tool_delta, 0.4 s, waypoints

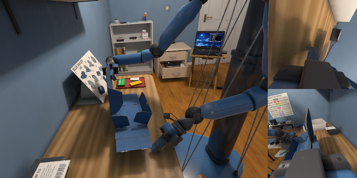R -158 336 738, 10 5 -99, -99 -3 -11, 7. L 51 540 414, -79 55 -27, -55 -83 -6, 0. Base. Camera 565, -3 50 87, 100 7 0

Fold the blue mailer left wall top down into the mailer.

R500500500500500500493 L496523514498507511500 B500500500
